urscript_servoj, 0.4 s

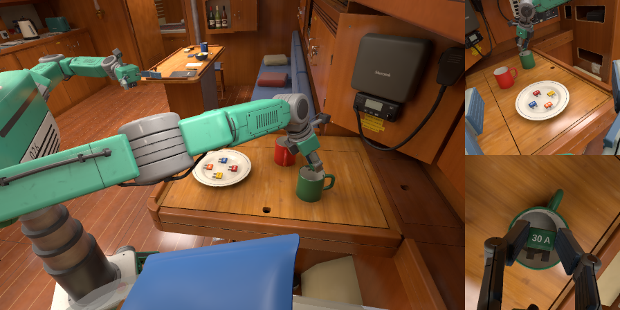R joints 100 10 57 38 107 57 35, 799 -236 120, 44 -5 -90, -12 -99 0, 29. L joints 138 91 45 138 -20 -17 111, 401 237 304, 45 -89 -7, -89 -46 2, 116. Torso joints 247. Camera 389 -687 577, 27 77 -58, 93 -37 -6
servoj([1.7521, 0.1782, 0.9890, 0.6677, 1.8605, 0.9921, 0.6074]) # right
rq_move(191) # right
servoj([2.4006, 1.5861, 0.7772, 2.4079, -0.3410, -0.2892, 1.9397]) # left
rq_move(0) # left
set_torso([0.247])

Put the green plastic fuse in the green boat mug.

servoj([1.7488, 0.1833, 0.9822, 0.6842, 1.8525, 0.9811, 0.6201]) # right
rq_move(203) # right
